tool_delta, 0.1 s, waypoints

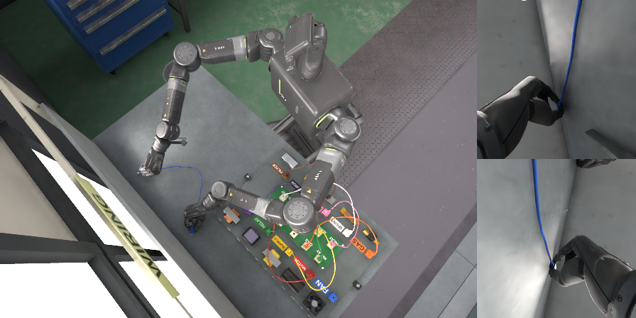R -414 1154 354, -78 62 -14, 17 0 -98, 1, tips 15 34 124, 17 56 125, 6 44 65, -10 41 58, -21 40 53. L -194 1154 116, -15 61 -78, 98 0 -18, 1, tips 15 -36 124, 16 -60 125, 7 -44 66, -10 -40 59, -21 -40 53. Base. Camera 1169, -1 94 33, 100 1 0

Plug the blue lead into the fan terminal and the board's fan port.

R437502446501500500499t502509498i501489496m500501498r499501499l500501499 L434504451499500500499t501492498i501507498m500499498r500499499l500498498 B500500500
